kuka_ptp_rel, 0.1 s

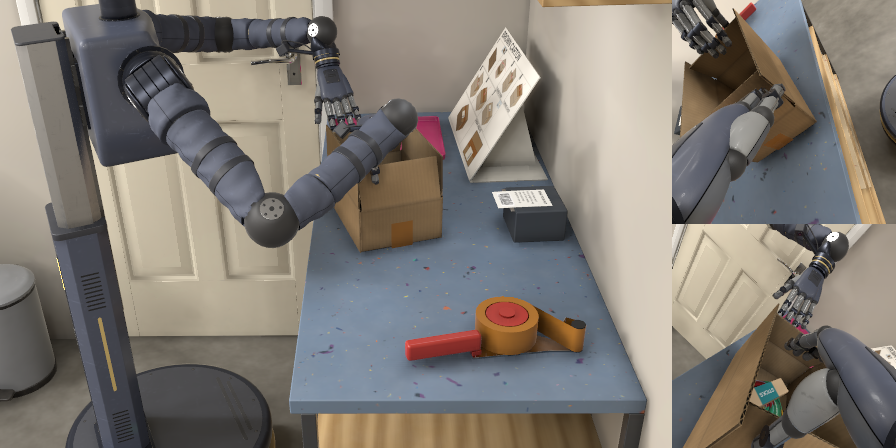R joints 28 54 -15 101 109 -81 -57, 471 -244 184, 5 33 -94, 14 93 34, 96, tips 15 -17 121, 21 106 124, 4 106 125, -12 107 122, -28 104 102. L joints 72 30 -72 92 95 -74 -41, 502 38 152, 1 8 -100, 14 99 8, 29, tips 55 -104 74, 26 -144 97, 5 -151 105, -17 -145 98, -40 -124 85. Torso joints 735. Base. Camera -172 -1654 889, 33 81 -49, 92 -39 -4

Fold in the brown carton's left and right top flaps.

R: PTP_REL {A1 0.45, A2 -0.62, A3 -1.13, A4 0.65, A5 -1.42, A6 0.54, A7 1.17}
R: GRIP(95.1)
R: SET_thumb({thumb_x 0.2, thumb_y 1.2, thumb_z 0.5})
L: PTP_REL {A1 -0.85, A2 -0.40, A3 -0.05, A4 -0.12, A5 -0.35, A6 0.99, A7 -0.11}
L: GRIP(30.2)
